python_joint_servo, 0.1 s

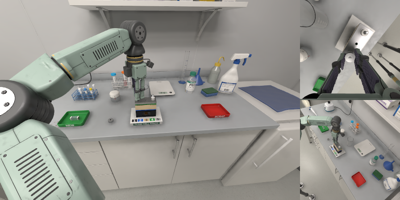R joints -34 119 71 91 59 106 11, 667 -152 147, 0 0 -100, -97 -22 0, 24. Torso joints 574. Base. Camera 237 -34 421, 76 -32 -57, -39 -92 0
arm.servo_j([-0.602, 2.078, 1.240, 1.589, 1.037, 1.849, 0.194])
arm.gripper.move(0.024)
torso.move(0.574)
base.move(0.000, 0.000, 0.000)

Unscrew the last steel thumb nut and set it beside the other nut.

arm.servo_j([-0.605, 2.088, 1.248, 1.589, 1.029, 1.841, -0.275])
arm.gripper.move(0.018)
